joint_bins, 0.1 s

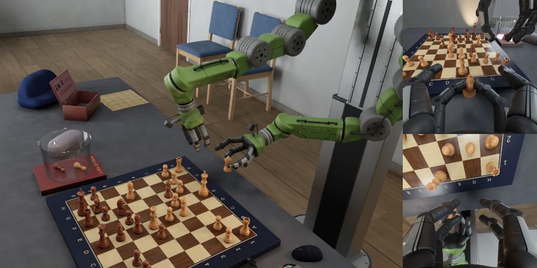R joints -2 48 23 15 50 -130 146, 602 -170 179, -31 5 -95, -13 -99 -1, 36, tips 18 -26 147, 18 26 146, -18 26 146, -18 -26 146. L joints -51 -11 23 72 100 54 -27, 525 -91 128, 92 -10 -37, -11 -99 0, 104, tips 18 60 146, 18 -60 147, -18 -12 144, -18 13 144. Torso joints 778. Camera 1260 787 838, -51 -72 -47, -83 55 5

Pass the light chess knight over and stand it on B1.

129 131 124 128 127 129 126 73 128 128 128 128 128 128 128 128 128 128 128 128 136 125 129 130 129 128 127 211 128 128 128 128 128 128 128 128 128 128 128 128 128
